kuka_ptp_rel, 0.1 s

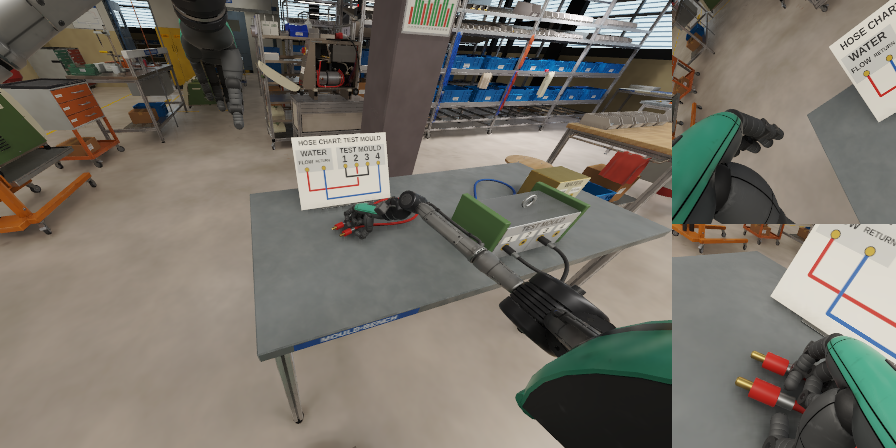R joints 43 44 -29 72 81 -50 -16, 631 -288 844, 7 36 -93, 94 29 18, 12, tips 17 28 106, 18 66 108, 7 43 74, -10 40 66, -22 39 60. L joints 109 4 -62 59 55 -97 47, 613 -20 1209, 0 0 -100, -100 0 0, 96, tips 15 12 123, 21 -106 124, 4 -106 125, -13 -107 122, -28 -104 102. Torso joints 247. Base. Camera 138 -31 1311, 73 -29 -62, -34 -94 4

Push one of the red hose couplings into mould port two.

R: PTP_REL {A1 0.17, A2 -0.17, A3 -0.05, A4 -0.33, A5 0.01, A6 -0.03, A7 -0.18}
R: GRIP(12.7)
L: PTP_REL {A1 0.00, A2 -0.02, A3 -0.01, A4 -0.05, A5 0.00, A6 0.02, A7 -0.02}
